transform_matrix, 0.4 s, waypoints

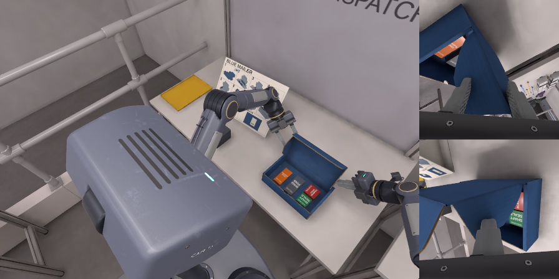R 581 -109 997, -1 71 -71, 0 -71 -71, 0. L 608 150 994, 0 -71 -71, 82 -40 40, 52. Base. Camera 12 -128 1831, 32 51 -80, 77 -63 -9
right matrix: 1.000 0.004 -0.007 0.581 0.008 -0.708 0.706 -0.109 -0.002 -0.706 -0.708 0.997; gripper: 0.000
left matrix: 0.569 0.822 0.004 0.608 0.582 -0.400 -0.708 0.150 -0.581 0.405 -0.706 0.994; gripper: 0.052
base: 0.000 0.000 0.000

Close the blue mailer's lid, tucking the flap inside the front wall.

right matrix: 1.000 0.004 -0.006 0.580 0.007 -0.707 0.707 -0.102 -0.002 -0.707 -0.707 0.997
left matrix: 0.568 0.823 0.004 0.608 0.582 -0.398 -0.709 0.144 -0.582 0.405 -0.705 0.993
